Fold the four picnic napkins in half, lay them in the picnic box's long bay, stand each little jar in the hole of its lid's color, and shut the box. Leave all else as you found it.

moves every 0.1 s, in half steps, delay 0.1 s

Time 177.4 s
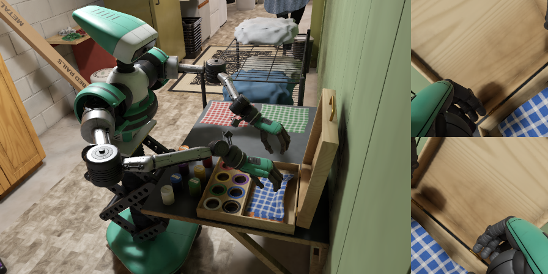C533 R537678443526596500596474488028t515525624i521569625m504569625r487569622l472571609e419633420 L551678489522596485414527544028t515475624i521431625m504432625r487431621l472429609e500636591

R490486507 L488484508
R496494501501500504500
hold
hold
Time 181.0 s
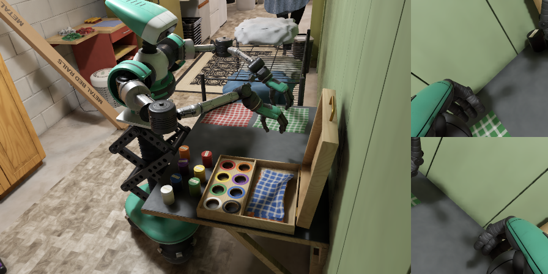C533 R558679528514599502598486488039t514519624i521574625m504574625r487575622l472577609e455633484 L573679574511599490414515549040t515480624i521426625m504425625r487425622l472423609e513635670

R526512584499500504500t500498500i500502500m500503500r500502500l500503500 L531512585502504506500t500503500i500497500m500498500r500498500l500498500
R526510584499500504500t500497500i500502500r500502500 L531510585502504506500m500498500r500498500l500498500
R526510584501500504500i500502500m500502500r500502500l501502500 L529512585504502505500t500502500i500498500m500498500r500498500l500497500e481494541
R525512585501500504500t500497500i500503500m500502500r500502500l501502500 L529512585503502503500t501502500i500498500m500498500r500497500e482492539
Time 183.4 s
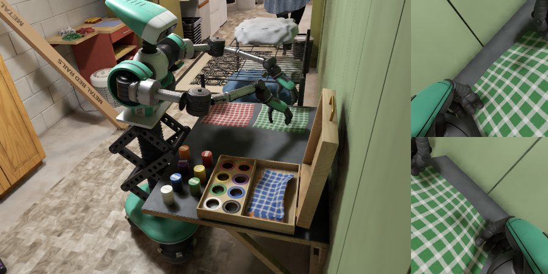C533 R574702578503600503599497489054t515512624i521581625m504582625r487582622l472584610e482641525 L591701624501600495418503557055t515488624i521418625m504418625r487418622l472416609e503640690

R500520500 L500520500
R498514501 L500514500
R498512501 L499512498
R500512500 L500510500
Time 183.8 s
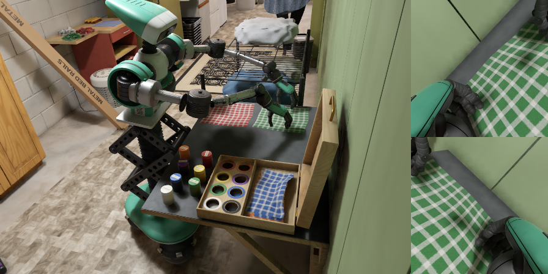C533 R574706578504600503599497489054t515512624i521581625m504582625r487582622l472584610e482644526 L591706624501600496417503556055t515488624i521418625m504418625r487418622l472416609e503642689

R500510500 L500510500
R500508500 L500508500
L498504501
R498506501 L498504501t500499500
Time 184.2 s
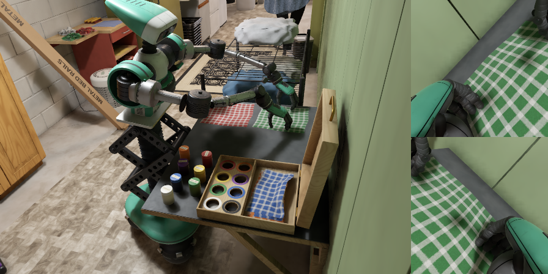C533 R574708578504600503599497489054t515512624i521581625m504582625r487582622l472584610e482645526 L591707624501600496417503556055t515488624i521418625m504418625r487418622l472416609e504643688

hold
Lt501500500
hold
R500506500t501501500i500499500m500499500r500497500l500498500 Lt501499500r500501500l501501500
Rr500499500l500499500 L502504499i500501500m500501500
R502506499t500502500i500498500m500497500r500498500l500499500 Lt501498500i500503500m500503500r500502500l500502500
R504506499499500498500t501505500i500497500m500499500r500495500l500495500 L502504499t501496500i500502500m500501500r500505500l500505500
Rt500503500m500498500r500498500l500499500 L504504499t501488500i500505500m500502500r500505500
R504506499t501506500r500495500l500496500 L506506498498500499500t500499500i500501500m501500500r500502500l500502500
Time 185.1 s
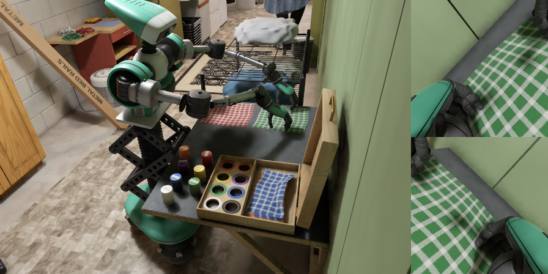C533 R574708578504600503599497489052t515512624i521579625m504580625r487580622l472581610e482645527 L591707624501600496417503556052t515488624i521421625m504420625r487420622l472419609e504643688

R506506498t501514499i499495499m501496499r500496500l500497500 L505506496t501490500i500504500m500503500r500503500l500503500
Rt500503500i500499500m500499500r500498500l500498500 L505506496t500499500i500502500m500502500r500501500l500501500
R508508498499500498500t501511500i500496500m500497500r500497500l500497500 Lt500495500m500501500r500504500l500503500
Rt500500501i500499500r501500500l500500499 L505508496t501485498i500506499m500503499l500503500
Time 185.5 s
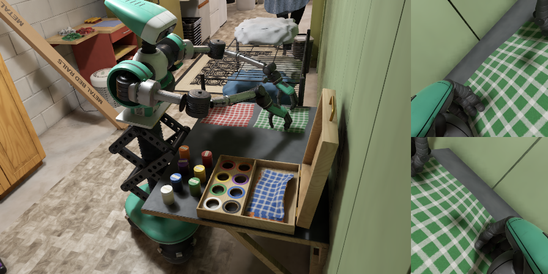C533 R574708578504600503599496489046t515515624i521575625m504577625r487575622l472577610e482645527 L591707624501600495417504556049t515487625i521424625m504422625r487425622l473423609e504643688

R505508496t501507500m500499500r500497500l500497500 L505508496t500498500i500503500m500505500r500502500l500502500
R507508496t501517497i500494499m500497499r500497500l500497500 L507508496t500499500
Rt500502500i500497501m500496500r500498500l500498500 Lt501492499i500502500m500501500r500503500l500503500
R508508498t500509499i500498500m500498500r500497500l500497500 L506508498499500498500t501481497i500507498m500501499
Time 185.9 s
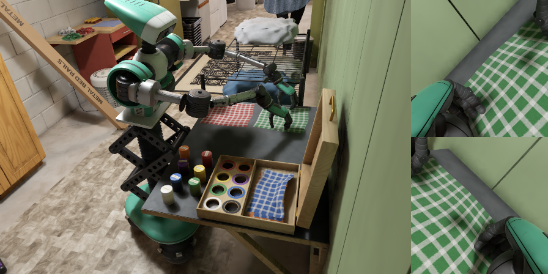C533 R575708578504600503599496489043t515515625i521573625m504575625r487572622l472574609e482645527 L592707623501600495417504556044t515486624i521428625m504426625r487427622l473425609e504643687

R508508498499500498500t500500501i500501501r500499500l500499500 Lt500498500i500503500m500504500
Rt500502500i500499500r500497500l500497500 L506508498t500494499i500502500m500503500r500504500l500504500
R507508496499500498500t501511499i500496500m500498500r500497500l500497500 L505506496t500502501i500498501m500500501r500502500l500502500
Rt500505500i500498500r500499500l500499500 L506506498m500500501
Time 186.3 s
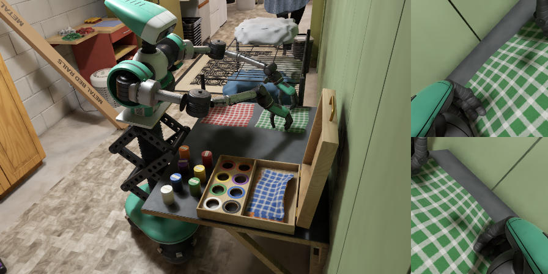C533 R576707577505600503599496489041t515516625i521571625m504573625r488570622l472572609e482645528 L593707623502600495417505556035t515480624i521432625m504429625r487431622l472429609e505643686

R505510496t500503500i500496500m500495500r500498500l500498500 Lt501492500i500502500m500501500r500502500l500502500
R507510496i500498500m500495500r500499500 L504508499t500497500i500501500m500502500r500501500l500501500
R507510496499500498500i500496500m500495500r500497500l500497500 L506508498498500499500i500504500m500505500r500502500l500502500
R508510498t500508499i500499500m500501500r500496500l500496500 Lt500498500m500505500
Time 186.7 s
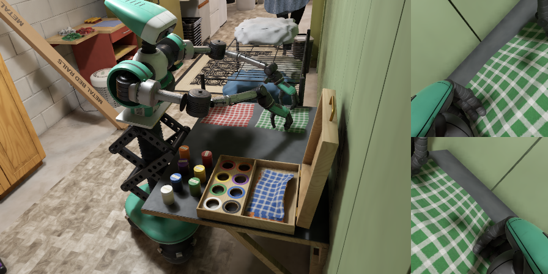C533 R576707577505600503599496489037t515515625i521567625m504568625r488567622l472569609e482645528 L593707623502600495417504556035t515481625i521433625m504430625r487433622l472431609e505643686

Rt500516498i500495499m500499500r500496500l500496500 L506508498i500504501m500505500r500503500l500503500
R507510496t500505499i500499500r500498500l501498500 L505510496t500489499i500502500m500501500r500504500l500504500
Rt501514498i500495499m500496499r500497500l501497500 L505510496t501479496i499506498m500503499r500504500l500504500
Rt500503500i500500501m500498500r500501500l500501500 Lt500490499i500504499m500502500r500503500l500503500
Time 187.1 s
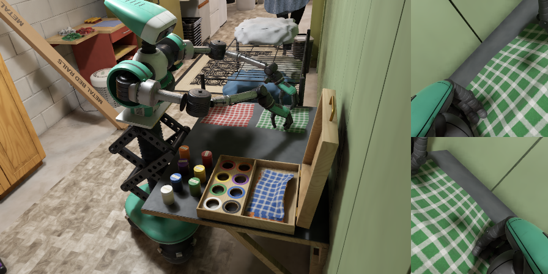C533 R577707577505600503599495489032t515518625i521563625m504567625r488563622l472565609e482645529 L594707622503600494417505556033t515483625i521436626m504435625r487436622l472434609e505644686

Rt500510499i500499500r500498500l500498500 Lt501484496i500508498m500505498r500505500l500505500
Rt501521496i500494498m500497499r500498500l500498500 L504506499t500499500i500498501m499500500r501500500l500500499
Rt502532492i499487496m500494498r500496500l500497500 Lt501488497i500503499m500503499r500502500l500502500
Rt502531491i499487496m500493498l500497500 Lt500502501i500497501m500499501r500498500l500498500
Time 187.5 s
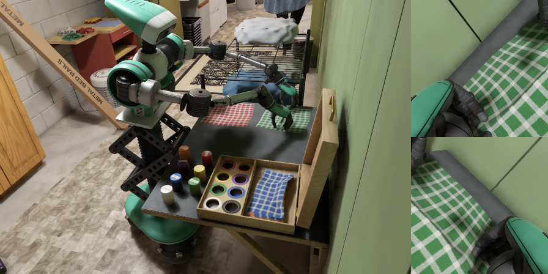C533 R577708577505600503599496489026t516520624i521560625m504564625r488561622l472563609e482645529 L594708622503600494417505556013t516469623i521443624m504439624r488441622l472439609e505644685

R504504499499500498500i500491497m500493499r500496500l500496500 Lt500491498i500504499m500502500r500503500l500503500
Rt501510497r500496500l500495500 Li500504500m500502500r500504500l500504500
Rt500501501i500495499r500495500l500495500 Lt500495499i500503499
Rt500495503i500497500m500499501r500496500l500496500 Lt500499500i500501500r500503500l500503500
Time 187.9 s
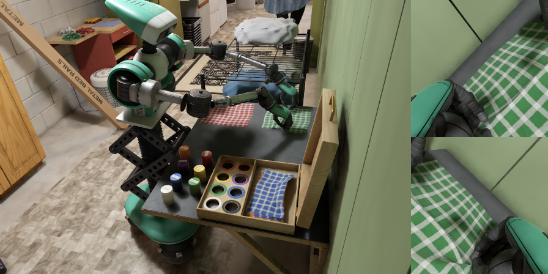C533 R578708577506600502599494489000t516546618i521552623m504556623r488557622l472558609e482645529 L595708622503600494417506556007t516464622i521444624m504440624r488442622l472440609e505644685

Rt500493503i500497500r500496500l500497500 Lt500502501r500502500
Rt500494503i500498500m500499501r500497500l500497500 Lt499504502i500499501
Rt500494503i500499501r500497500 Lt499504502l500501500
Rt500495502 Lt499504502m500501501r500501500
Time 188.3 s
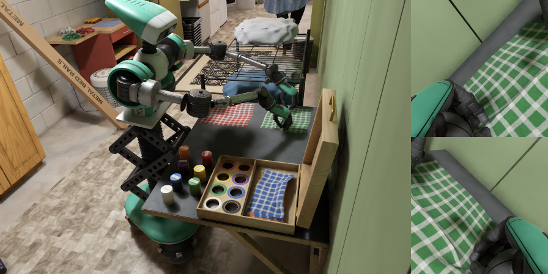C533 R578708576506600502599494489000t515540621i521552624m504556624r488552622l472554609e482645529 L595708622503600494417506556006t516464622i521444624m504440624r488445622l472443609e505644685

Rt500494502m500499501r500498500l500498500 Ll500502500
R498500501r500498500 L498500501r500502500
R499496502 L498496501m500501500l500502500
R501492502l501499500 L500492500i500501501r500502500
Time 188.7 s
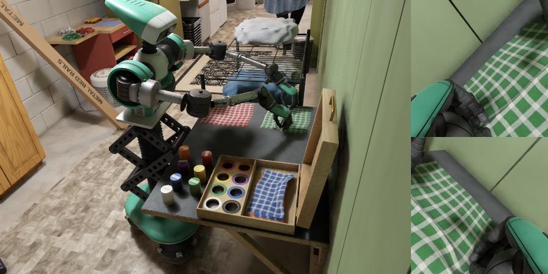C533 R578708577506600502599494489001t516538623i521552625m504555625r487549622l472551609e482645529 L595708622503600494417506556007t515465623i521443625m504441625r488446622l472445609e505644685

R500486500501500502500 L500486500501500502500
R500484500t500498501i500502501m500501500r500502500l500501500 L500486500i500499500r500499500l500499500
R502488499t500500501i500504501m500502500r500506500l500505500 L500488500t500499500m500499500r500496500l500496500
R506494500t500496500i500511500m500509500r500512500l499513500 L502492499t500504500i500492500m500493500r500487500l500490500
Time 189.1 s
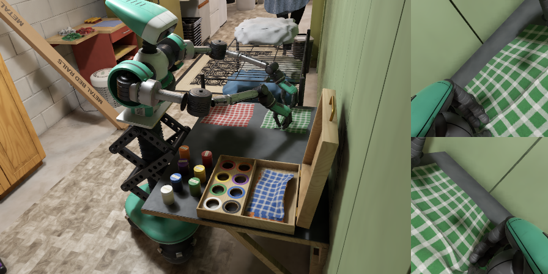C533 R578706577505600503599495489004t515534624i521552625m504555625r488549622l473551609e482644528 L595706622502600494417505556009t515467624i521444625m504442625r488448622l472446609e505643686

R508496500t500498500i500508499m500506500 L504496499t500501500i500494500m500496500r500492500l500492500
R509498502t500497500i500508500m500506500r500510500l500506500 Lt500505500i500493500m500494500r500491500l500491500
R508498500t500500501i500503500m500502500r500504500l501504500 L502500499t500502500i500497500m500498500r500497500l500496500
R506500500t500495500i500506500m500506500r500508500l501508500 L502500499t500506500i500494500m500494500r500493500l500493500
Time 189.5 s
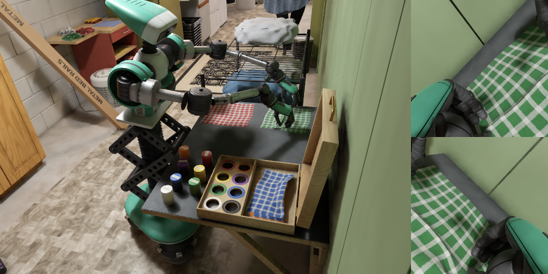C533 R579705577505600503599495489015t515531624i521562625m504562625r488561622l472563609e483643530 L595705622502600494417505556018t515470624i521437625m504437625r488437622l472436609e505643685

R506500500t500492500i500508500m500509500r500509500l501509500 Lt500508500i500492500m500492500r500492500l500491500
R504500501l500508500 Lr500493500
Rt500495500
hold
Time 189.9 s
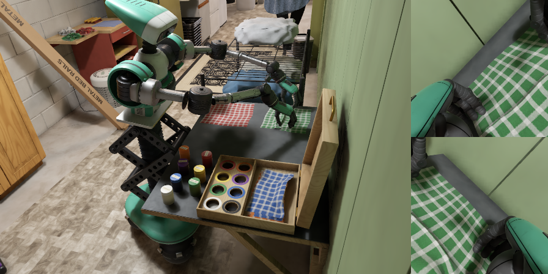C533 R581705577505600503599495489031t515524624i521570625m504570625r487571622l473572610e483643532 L596705622502600494417505556034t515477624i521429625m504429625r488429622l472426609e506643685

hold
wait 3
L501498502
hold
hold
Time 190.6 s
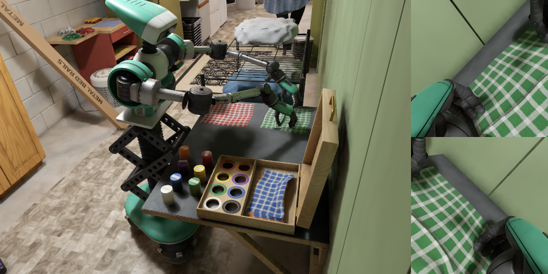C533 R581705577505600503599495489034t515522624i521571625m504572625r487572622l472573610e483643532 L596705622502600494417505556036t515479624i521428625m504427625r488427622l472425609e506643685

hold
R500502500 L498502499t500499500r500501500l500501500
R500506500501500502500 L496504499t501494499i500502500m500501500r500502500l500503500
R500508500 L494506500t500498500m500502500
R498508501 L496508499t501494500i500503500
R498508501 L498508499t501486497i500507499m500504499
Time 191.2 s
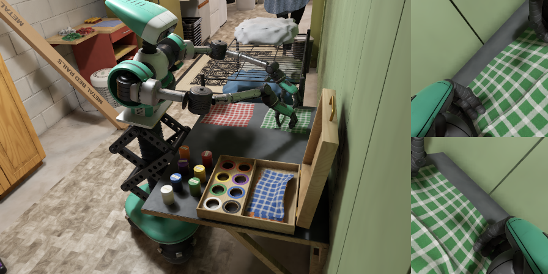C533 R581706577504600503599496489034t515522624i521571625m504572625r487572622l472573610e483644533 L595706622502600494417505556032t515475624i521429625m504428625r488429622l472427609e505643685

R500508500 L498508499t500499500i500501500m500501500
R500508500 L500508500t499505501
R498506501 L500506500t499509502
R498506501
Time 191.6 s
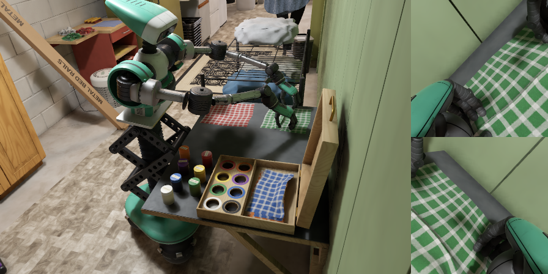C533 R581707577504600503599496489034t515522624i521571625m504572625r487572622l472573610e483645533 L595707622502600494417505556025t515472624i521432625m504430625r488429622l472428609e505644685

Lt500504500
Lt500504500
Lt500505500
Lt500505501
Rt500501500i500499500m500498500r500499500l500499500 Lt500504501i500499500r500502500l500501500
Rt500504500i500498500m500499500r500494500l500495500 Lt500497500i500502500m500501500r500506500l500505500
R502506499t500502500m500498500r500498500l500499500 L502502499t500500501i500501500m500502500r500502500l500502500
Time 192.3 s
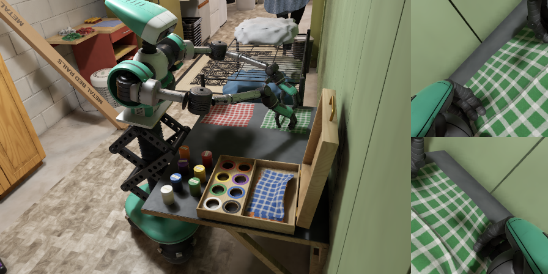C533 R581708577504600503599496489032t515523624i521570625m504571625r487571622l472573610e483645533 L595707622502600494417505556030t515475624i521430625m504430625r488431622l472428609e505644685

R504506499t500504500r500495500l500495500 Lt500499500m500501500r500504500l500504500
Rt501511498i500495499m500497500 L504504499t501493498i500504499m500502499r500503500l500503500
R506506498t502519495i499491498m500496499 L504504499t500499500i500500501m500500501r500501500l500501500
R506506498499500498500t502518495i499491498m500495499r500498500l500498500 Lt500494499i500502500m500501500r500502500l501502500
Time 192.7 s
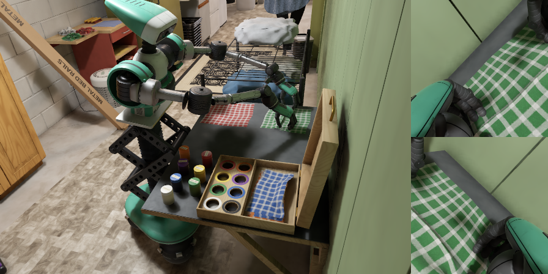C533 R581708577504600503599497489024t515528624i521566625m504568625r487566622l472568610e483645534 L595708622502600494417504556025t515473624i521434625m504432625r488436622l472433609e505644684

R506502498t501513496i500493499m500495499r500497500l500497500 L505502496t500503501i500500501r500499500l501499500
R504500499t500506498i500496499m500496499r500496500l500497500 Lt500498500i500502500r500502500l500502500
R504500499t500503500i500497500m500497500l500497500 Lt500492499i500504499m500502500r500503500l500503500
R504500499t498486505i500506502m500502501r500501500l500500499 L504504499t500494500i500503500m500504500r500501500l500501500
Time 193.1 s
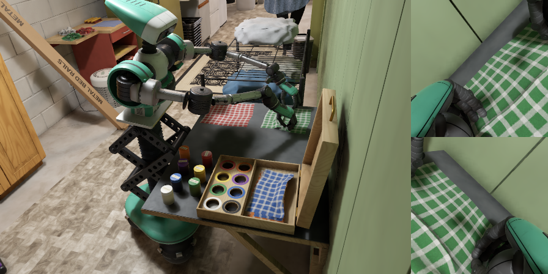C533 R582708577505600503599496489001t517544619i521558623m504563624r487562622l472564610e483645534 L595707622501600495417504556027t515475624i521434626m504433625r488436622l472434609e506644684

R504500499t499490504i500504502m500502501r500498500l500497500 Lt500498500i500501500m500499500r500502500l500502500
R504500499t499490504m500500501r500501500l500501500 L505504496t500493499i500503500m500501500r500503500l500503500
R504500499t500499501m500500501r500497500l500497500 L505504496499500498500t500498500i500501500r500501500l500501500
Rt500506499i500496499m500498500 Lt500491498i500503499m500502500r500502500l500502500
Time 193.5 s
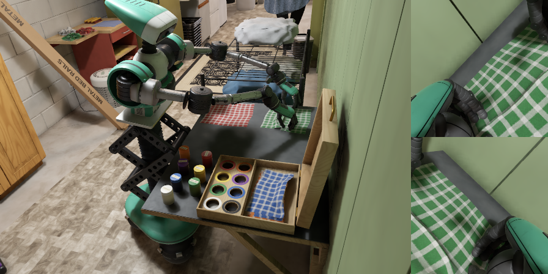C533 R582708576505600503599496489012t516535623i521562625m504564625r487561622l472563609e483645535 L596707621501600495417504556022t515473625i521438625m504434625r488439622l472437609e506644683

R502502499t501513496i500493498m500496499r500496500l500497500 Lt500498500i500500501r500498500l500498500
R502502499499500498500t501509497i500495499m500497499 Lt500495499i500501500r500501500l500501500
Rt499491502i500504501m500500501r500503500l500504500 Lt500489498i500504499m500502500r500502500l500502500
Rm500501501 Lt500498499i500502499m500499500r500500499l500499500
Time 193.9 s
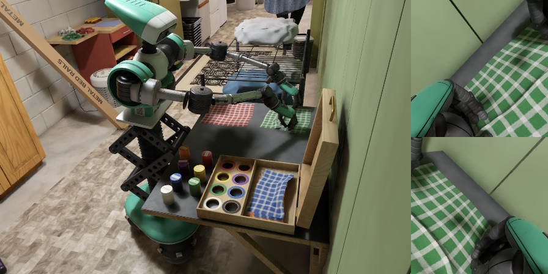C533 R583708576505600503599495489000t516544621i521557624m504561624r487558622l472560609e483645535 L596707621502600494417505556019t515471624i521439625m504436625r488439622l472437609e506644683

Lt500492498i500504499m500501500r500503500l500503500
Lt500501501i500497501m500502501r500497500l500497500
Rt500495501 Lm500502500
Rt500494501m500501500r500501500 Lt500503501i500495501m500501500r500496500l500496500
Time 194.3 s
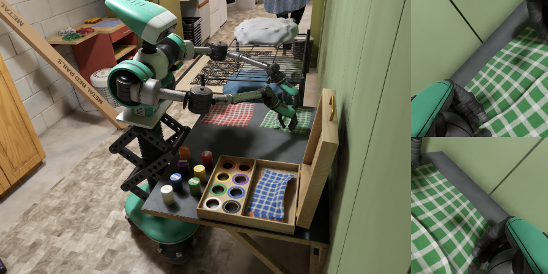C533 R583708576505600503599495489011t515535623i521562625m504561625r487562622l472565609e483645535 L596707621502600494417505556013t515467624i521441625m504437626r488440622l472438609e506644683

R500498500t500492501i500502500m500502500r500502500l501501500 L502500499t500504501i500497500m500499500r500497500l500497500
R500490500t500492502i500501500 L500494500t500502500i500499500m500500501r500499500l500500499
R500482500t500490501i500504500m500504500r500504500l500504500 L498484501t499507500i500496500m500496500r500496500l500497500
R496476501t500498500i500501500m500502500r500501500l500502500 L498474501t500503500i500499500m500499500r500499500l500499500
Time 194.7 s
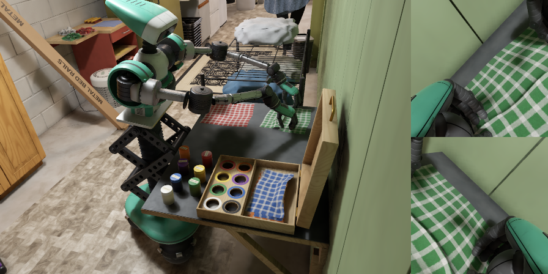C533 R583707576505600502599495489020t515527625i521563625m504563625r487564622l473565609e483645535 L596707621502600494417505556017t515469625i521437625m504437626r488436622l472435609e506644683

R483478507499500498500t500499499i500504500m500504500r500504500l500505500 L488476503499502496500t500505500i500495500m500495499r500495500l500495500
R468486513500500494500t500502500i500501500m500501500r500501500l500501500 L474488510496502495500t500499500i500499500m500499500r500499500l500499500e481486537
R454496520500498492500t500498500i500505500m500504500r500505500l500504500 L461496516494502495500t500504500i500495500m500495500r500495500l500495500
R444500522500498492500t499500500i500501500m500501500r500501500l500501500 L457498519494502493500t500499500i500499500m500499500r500499500l500499500
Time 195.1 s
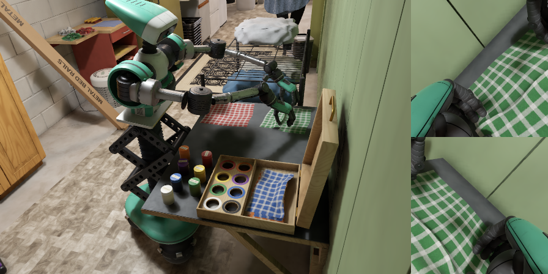C533 R579703578509600502599492490025t515526624i521566625m504567625r487567622l472569609e483643530 L593703623505600493418508557025t515473624i521433625m504434625r487433622l472431609e504642688

R446502522500498492500t500497500i500504500m500504500r500504500l500504500 L459502516496502493500t500504500i500496500m500495500r500496500l500495500
R454504520498498494500 L465504514496500495500m500497500l500497500
R470508513499498498500 L474506510497500497500
R485512506 L487510504
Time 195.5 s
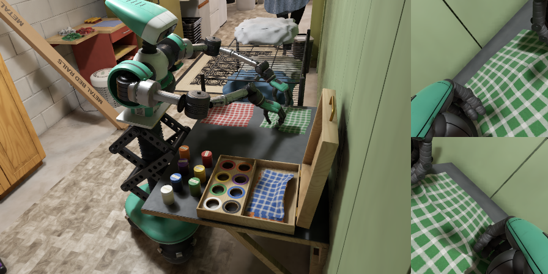C533 R569704583514599502599486491032t515523624i521570625m504571625r487571622l472573609e481643521 L585704626510599490419514557032t515477624i521429625m504429625r487429622l472427609e498641697

R496516501500500500500t500499500 L496512501
R498514501 L500514500
R496512501 L496512501
R492508502 L492510502
